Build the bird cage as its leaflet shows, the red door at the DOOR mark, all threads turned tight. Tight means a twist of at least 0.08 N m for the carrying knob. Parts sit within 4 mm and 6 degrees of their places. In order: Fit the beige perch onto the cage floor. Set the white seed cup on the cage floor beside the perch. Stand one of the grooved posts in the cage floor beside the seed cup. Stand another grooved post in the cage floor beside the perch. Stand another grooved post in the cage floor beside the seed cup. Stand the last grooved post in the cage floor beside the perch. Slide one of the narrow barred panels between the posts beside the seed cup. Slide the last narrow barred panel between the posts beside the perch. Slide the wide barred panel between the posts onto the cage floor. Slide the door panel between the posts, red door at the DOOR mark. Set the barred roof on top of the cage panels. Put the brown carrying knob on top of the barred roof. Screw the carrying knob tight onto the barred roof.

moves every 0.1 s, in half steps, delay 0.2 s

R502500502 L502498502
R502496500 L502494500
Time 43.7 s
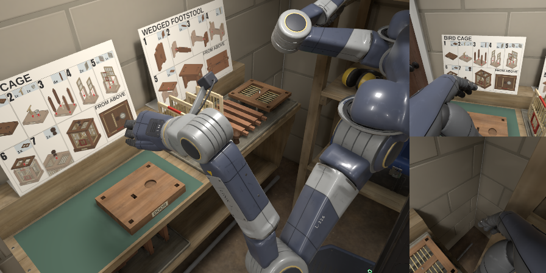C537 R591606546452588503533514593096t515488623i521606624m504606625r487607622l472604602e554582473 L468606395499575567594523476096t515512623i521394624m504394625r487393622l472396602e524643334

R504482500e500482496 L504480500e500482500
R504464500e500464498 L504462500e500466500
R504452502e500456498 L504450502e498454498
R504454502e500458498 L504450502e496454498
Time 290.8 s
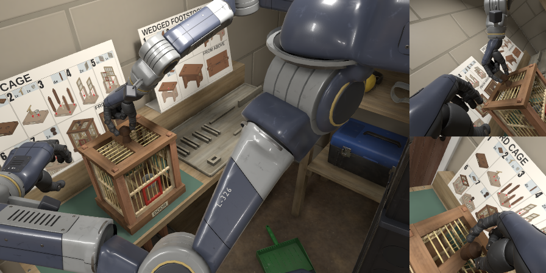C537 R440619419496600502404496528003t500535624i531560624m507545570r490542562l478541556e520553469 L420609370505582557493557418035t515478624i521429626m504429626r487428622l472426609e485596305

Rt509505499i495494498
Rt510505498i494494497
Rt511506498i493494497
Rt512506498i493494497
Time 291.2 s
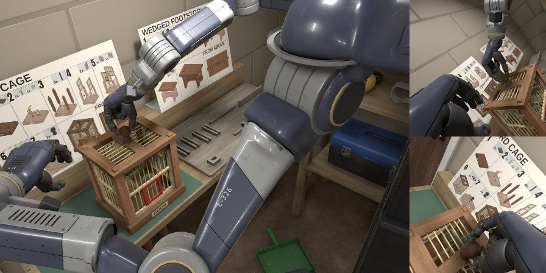C537 R440619419496600502404495528005t503533624i528561625m507545570r490542562l478541556e521554469 L420609370505582557493557418035t515478624i521429626m504429626r487428622l472426609e485596305

Rt512508497i493493497
Rt511509497i493492497
Rt509510497
Rt505500500i496500500
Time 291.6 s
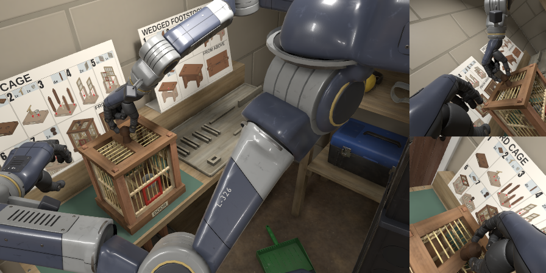C537 R440620419496600502404496528011t511529624i520566625m507545570r490542562l478541556e520554469 L420609370505582557493557418035t515478624i521429626m504429626r487428622l472426609e485596305

Rt503498500i498503500
Rt502496500i499504500
Rt498497500i501503500
Rt491499500i508501500
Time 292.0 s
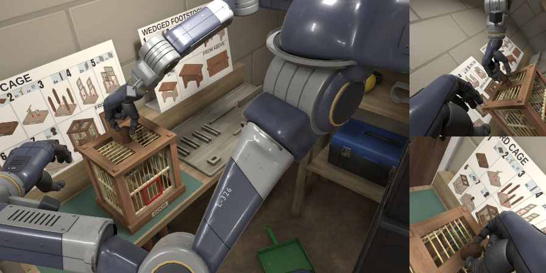C537 R440620419496600502404496528015t517527624i515569625m507545570r490542562l478541556e520554469 L420609370505582557493557418035t515478624i521429626m504429626r487428622l472426609e485596305

Rt484503500i514497500
Rt483507500i516493500
Rt490508500i510492500
Rt499510499i502491499
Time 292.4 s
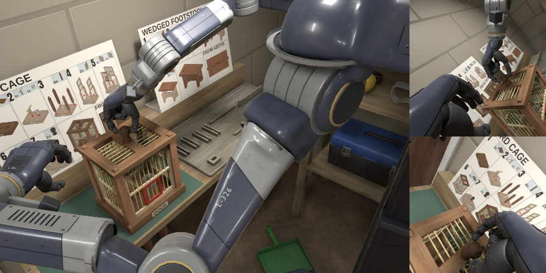C537 R440620419496600502404496528016t506526625i525569625m507545570r490542562l478541556e520554469 L420609370505582557493557418035t515478624i521429626m504429626r487428622l472426609e485596305

Rt506511499i495490498
Rt508510499i494490498
Rt508506500i495493498
Rt509505499i495494498
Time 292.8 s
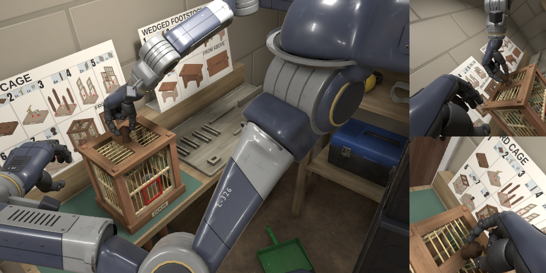C537 R440620419496600502404496528002t501535624i530560625m507545570r490542562l478541556e520554469 L420609370505582557493557418035t515478624i521429626m504429626r487428622l472426609e485596305

Rt510505499i495495498
Rt511505498i494495497
Rt511506498i493494497
Rt511507497i492493497
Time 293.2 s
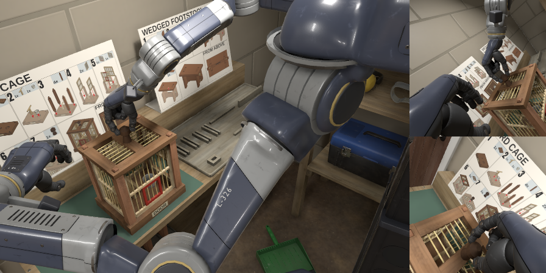C537 R440620419496600502404496528006t504532624i527562626m507545570r490542562l478541556e520554469 L420609370505582557493557418035t515478624i521429626m504429626r487428622l472426609e485596305

Rt511509497i493492497
Rt510510497i495491497
Rt508511497
Rt504499500i498502500
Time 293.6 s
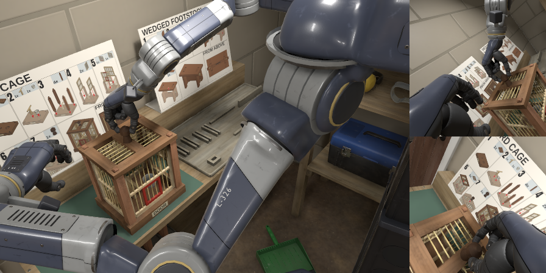C537 R440620419496600502404496528012t513529624i518566625m507545570r490542562l478541556e520554469 L420609370505582557493557418035t515478624i521429626m504429626r487428622l472426609e485596305

Rt501496500i498505500
Ri499505500
Rt494497500i505502500
Rt487501500i513498500
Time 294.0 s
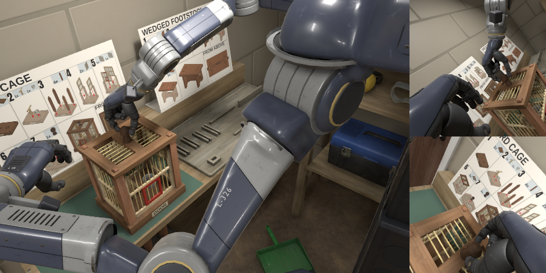C537 R440620419496600502404496528016t517526624i515569625m507545570r490542562l478541556e520554469 L420609370505582557493557418035t515478624i521429626m504429626r487428622l472426609e485596305

Rt482506500i516494500
Rt486509500i512492500
Rt495509499i505492499
Rt504510499i498490498
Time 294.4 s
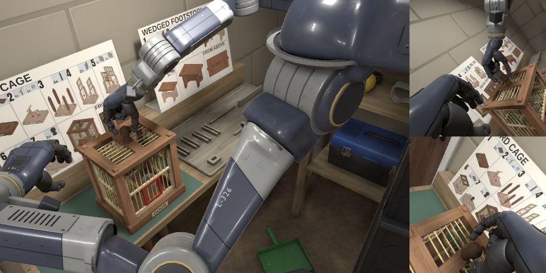C537 R440620419496600502404496528013t502528625i529567625m507545570r490542562l478541556e520554469 L420609370505582557493557418035t515478624i521429626m504429626r487428622l472426609e485596305

Rt508510499i494489498
Rt509506500i495493499
Ri495494498
Rt510505499i495495498
